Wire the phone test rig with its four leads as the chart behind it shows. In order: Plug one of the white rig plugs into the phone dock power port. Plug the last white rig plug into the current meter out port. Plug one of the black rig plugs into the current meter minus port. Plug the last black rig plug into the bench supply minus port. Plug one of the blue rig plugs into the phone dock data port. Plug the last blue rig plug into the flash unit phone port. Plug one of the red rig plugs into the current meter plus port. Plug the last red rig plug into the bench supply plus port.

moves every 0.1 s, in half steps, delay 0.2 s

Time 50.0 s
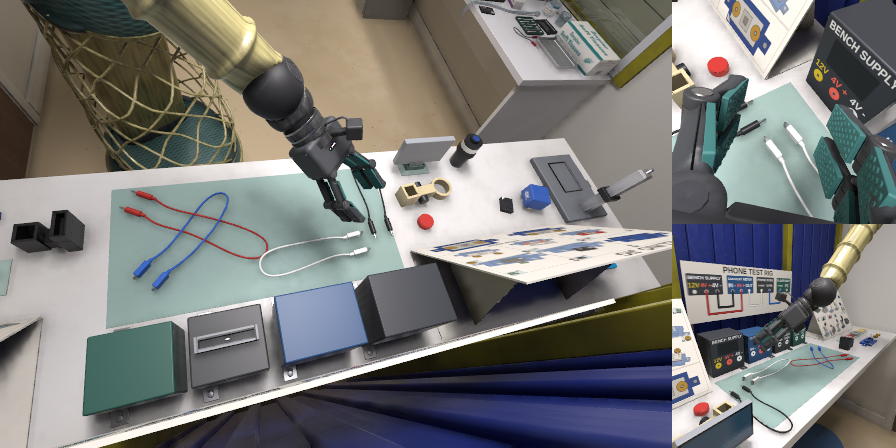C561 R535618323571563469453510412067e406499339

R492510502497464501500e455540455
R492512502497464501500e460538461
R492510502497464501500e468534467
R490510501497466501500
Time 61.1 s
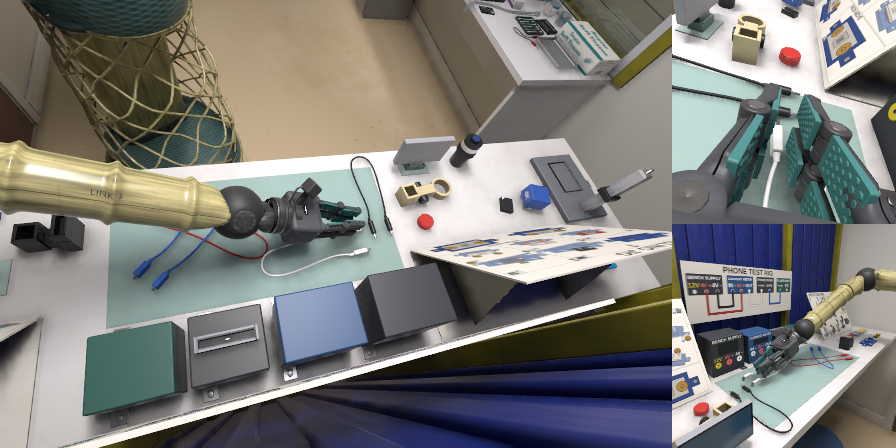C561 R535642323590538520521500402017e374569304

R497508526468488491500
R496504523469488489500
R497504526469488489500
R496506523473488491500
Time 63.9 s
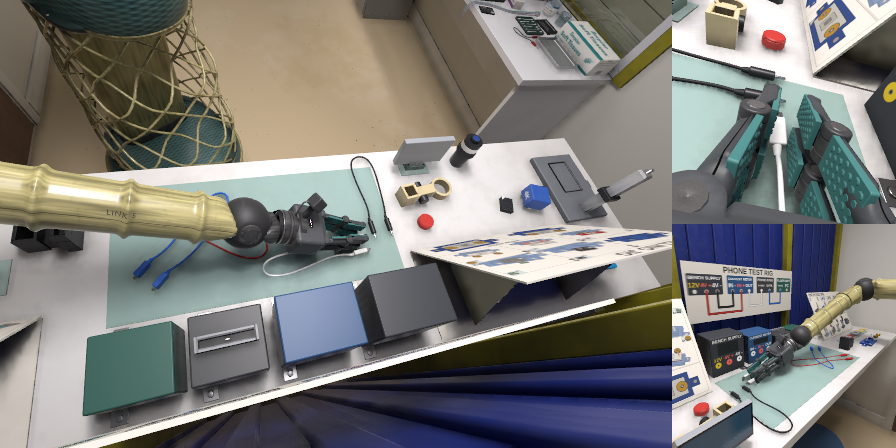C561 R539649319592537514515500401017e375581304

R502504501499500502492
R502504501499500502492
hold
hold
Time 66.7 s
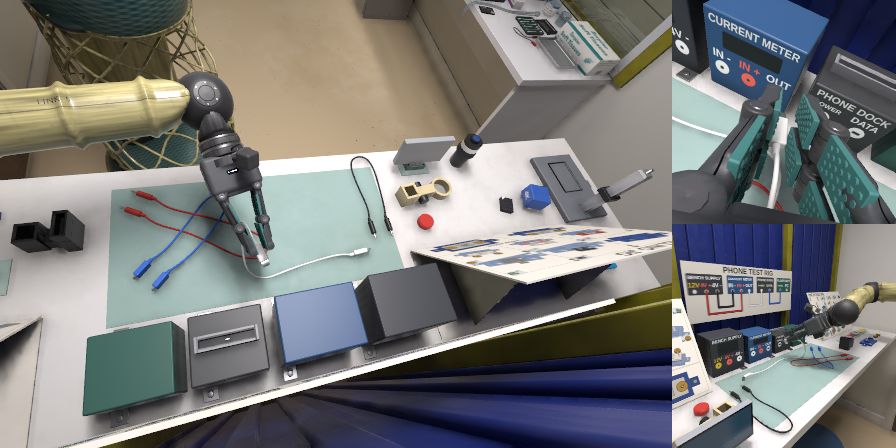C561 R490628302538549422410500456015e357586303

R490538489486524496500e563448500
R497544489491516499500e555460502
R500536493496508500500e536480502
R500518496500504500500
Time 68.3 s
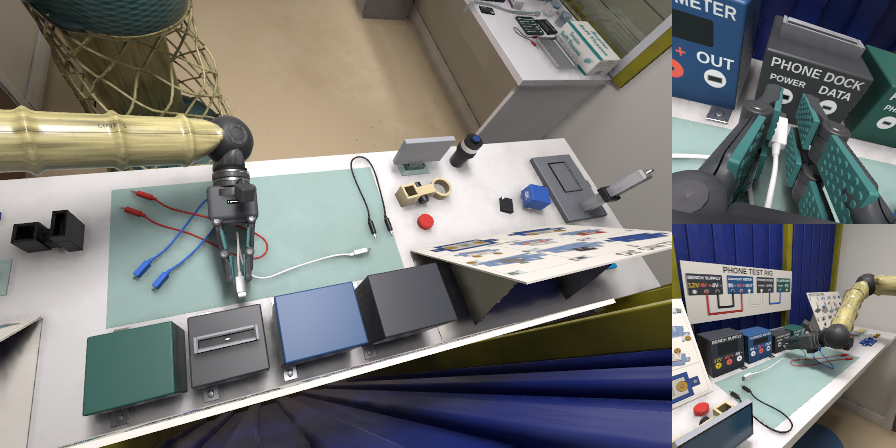C561 R485640292516536408402498482015e371576303

R503500488e508474502
R503500488e510478503
R503500490e510478503
R503498490e510484503
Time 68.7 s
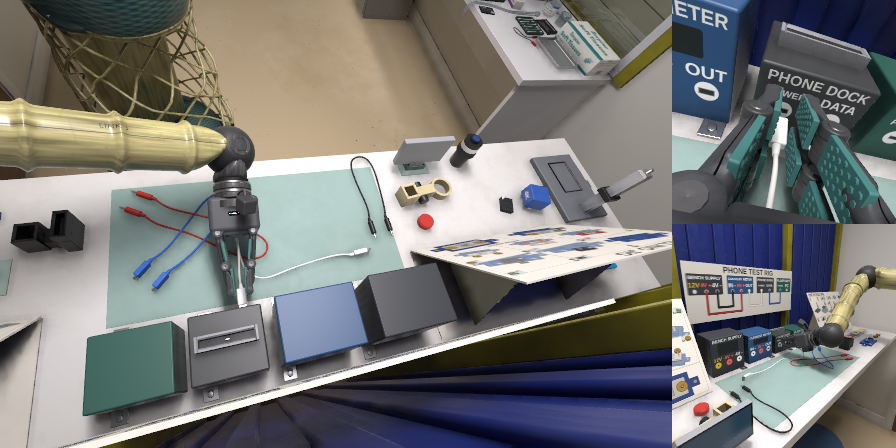C561 R486640288516535408402498482015e375566304

Re502488501
hold
hold
hold
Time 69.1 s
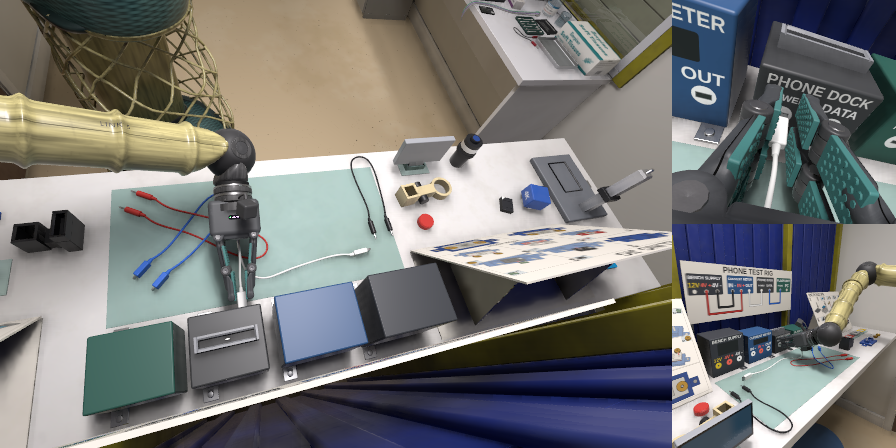C561 R486640286516537408402498482015e376562305

R502498492502498501500
R504496489506496501500
R506498485
R506498482
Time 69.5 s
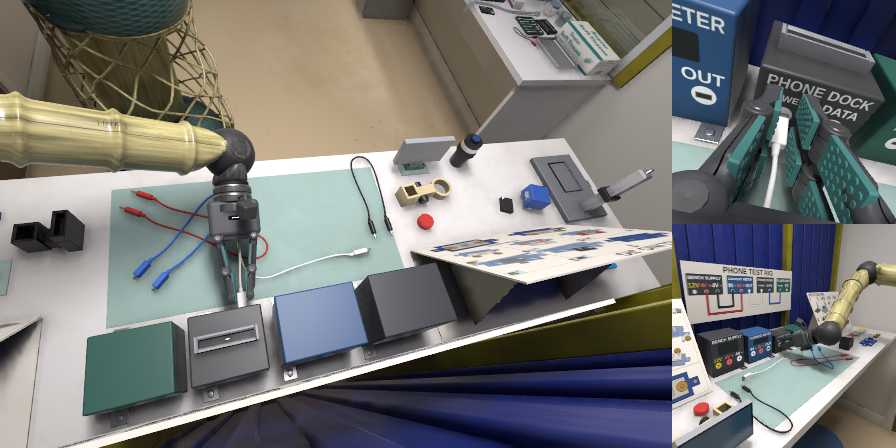C561 R486640286517538409402498481015e376562305

R506500482
R503500488
R501500498
R499500506
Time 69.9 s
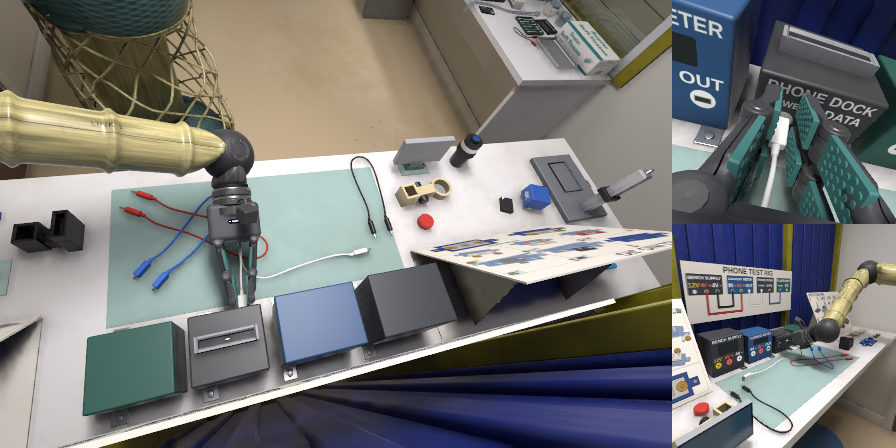C561 R487639285517540410402498480015e374561305

hold
R499498506
hold
hold
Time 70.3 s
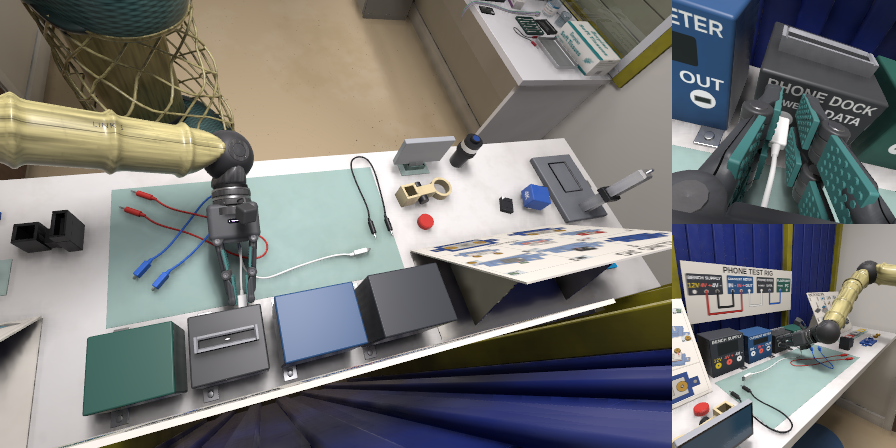C561 R487640285518539410402498480015e375561305

R499498502500500500500
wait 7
R500500500500500500516
hold
hold
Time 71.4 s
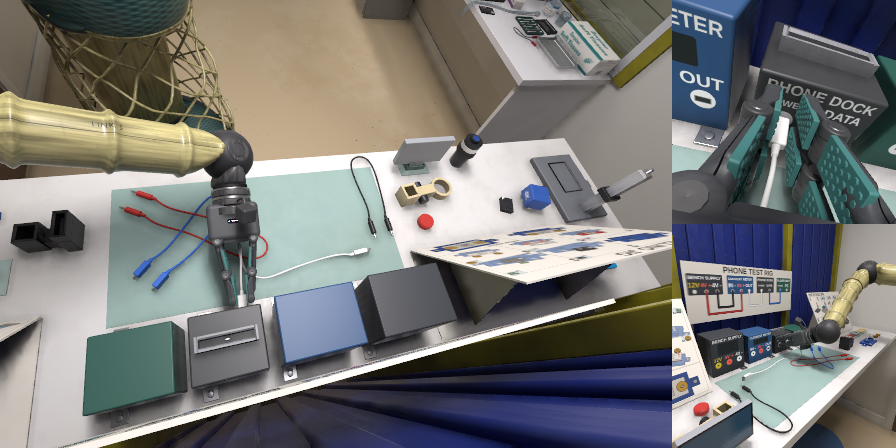C561 R487640285518539410402498480015e375561305

hold
R500492504
R498468520501500503500
R499448534501496503500
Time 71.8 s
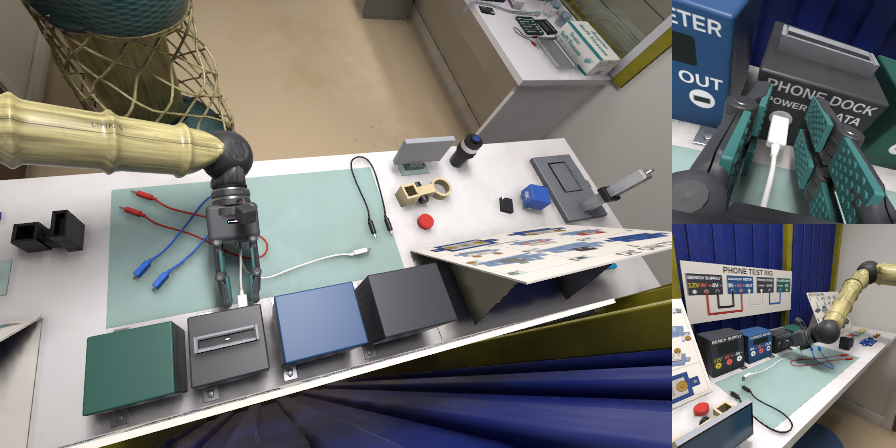C561 R486640285518539410402498480031e374561305

R509450536502482501500e474476501
R518464529504470500500e459486499
R528478523506466501500e457484498
R538484522506464501500e469486501
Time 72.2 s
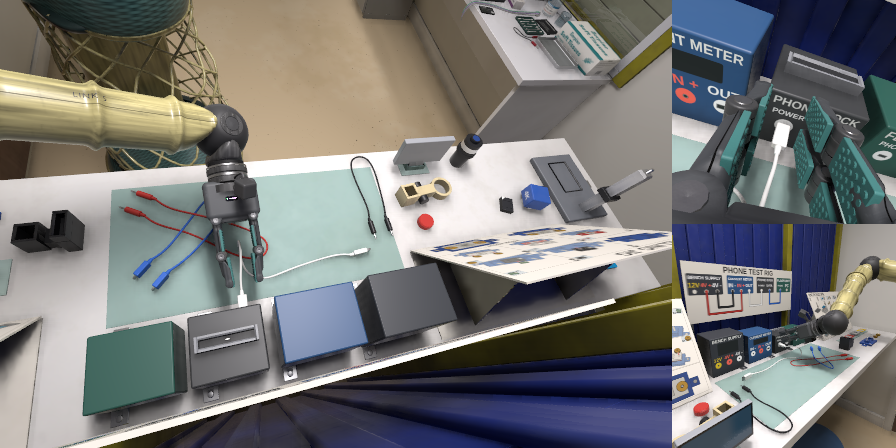C561 R488630291526540412404497471031e372556305

R543490521505462503500e474490501
R545494522505462503500e477492500
R544500519507462504500e479496500
R545502517507462504500
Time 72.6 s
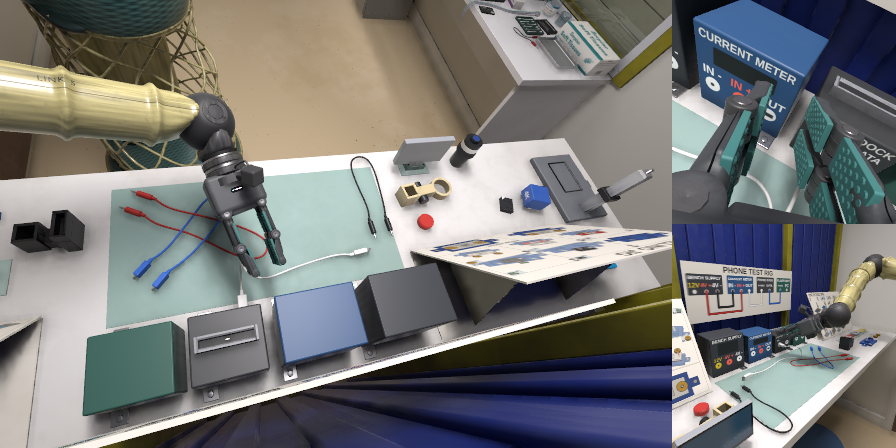C561 R496627295547545424415498447031e365553305

R545500517505462503500
R546500520505462503500
R546500520504462505500
R547500518504462505500
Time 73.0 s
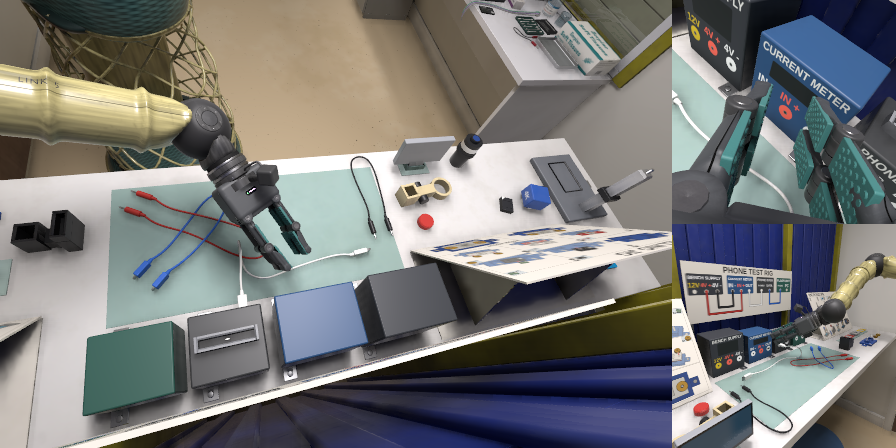C561 R506627299564549441433498426031e362551305

R547500518504462505500e510486503
R547500518504462505500e518480506
R546500520503462506500e529466510
R548500521503462506500
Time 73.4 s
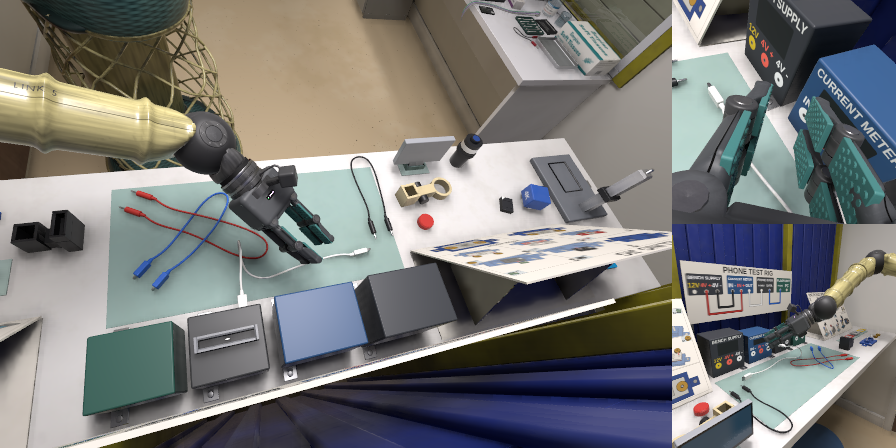C561 R516628303576553462456498410031e364548306

R548498521503462506500
R546502520503464506500
R547506518501464505500
R547512518500464507500
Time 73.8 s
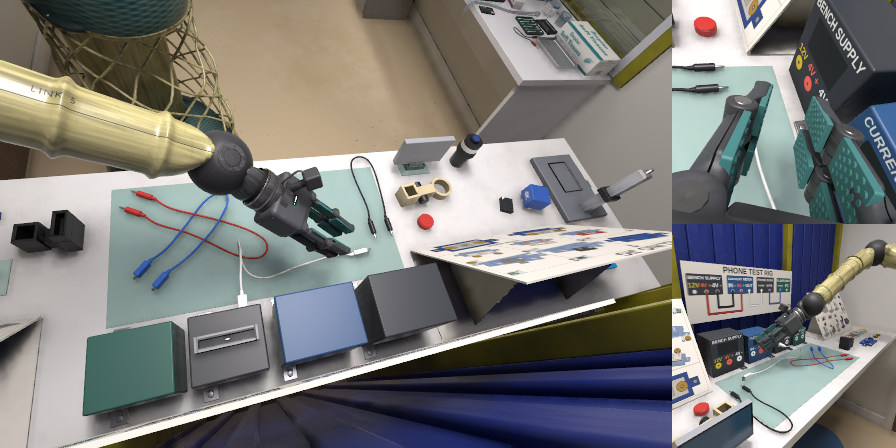C561 R526628307581557485483499401031e373538309

R543518518500464507500
R538526515500464507500
R526538511500464507500
R517544507499466506500
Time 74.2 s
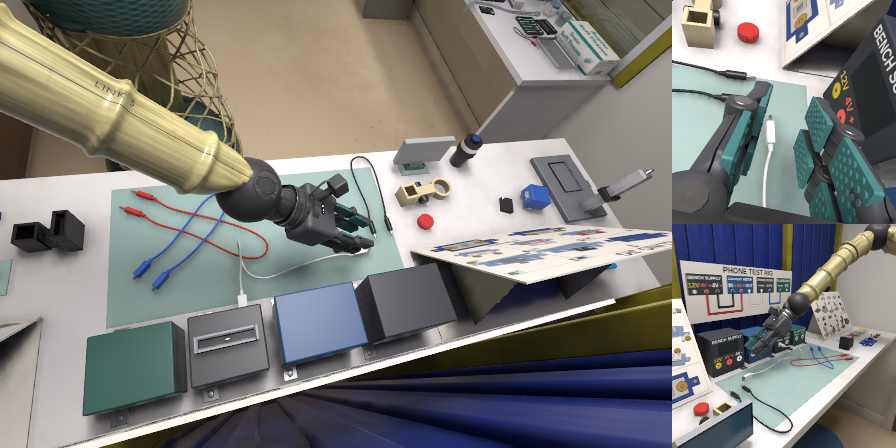C561 R536631311579561508510500401031e393524319

R511544504499476506500
R507536504498486503500
R504518505
R500506500500498500500
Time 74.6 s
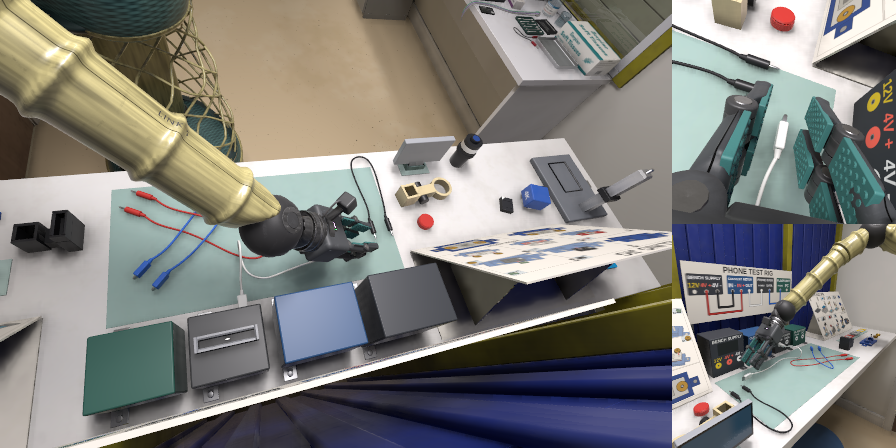C561 R540639312573564524532500405031e409525325

hold
hold
hold
hold
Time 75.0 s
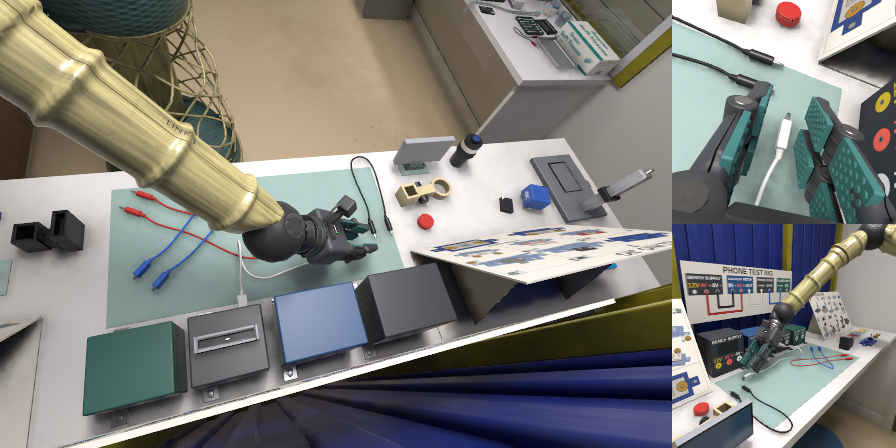C561 R540641312572564526534500406031e410527324

R498498499
hold
hold
R499500502499500497487
R498502508494500487500e469522477
